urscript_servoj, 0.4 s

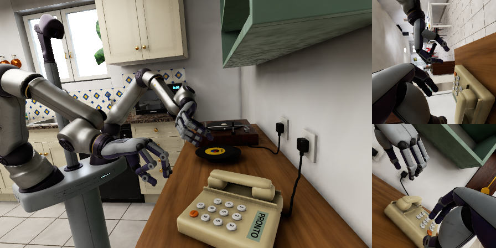R joints -19 41 95 9 -21 -27, 696 -42 111, 52 22 -82, 76 32 57, 34, tips 16 26 137, 25 77 138, 5 77 138, -11 31 88. L joints -1 37 92 -91 -30 -10, 724 126 167, 83 -9 -55, 1 99 -14, 52, tips 16 -18 137, 26 -86 138, 6 -86 138, -15 -86 134. Camera 1058 -346 340, -63 75 -21, 77 63 -9
servoj([-0.3310, 0.7138, 1.6597, 0.1599, -0.3687, -0.4743]) # right
rq_move(173) # right
set_thumb([0.016, 0.026, 0.137]) # right
set_index([0.025, 0.077, 0.138]) # right
set_middle([0.005, 0.077, 0.138]) # right
set_ring([-0.011, 0.031, 0.088]) # right
servoj([-0.0106, 0.6498, 1.6132, -1.5902, -0.5218, -0.1774]) # left
rq_move(130) # left
set_thumb([0.016, -0.018, 0.137]) # left
set_index([0.026, -0.086, 0.138]) # left
set_middle([0.006, -0.086, 0.138]) # left
set_ring([-0.015, -0.086, 0.134]) # left

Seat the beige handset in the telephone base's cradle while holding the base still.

halt
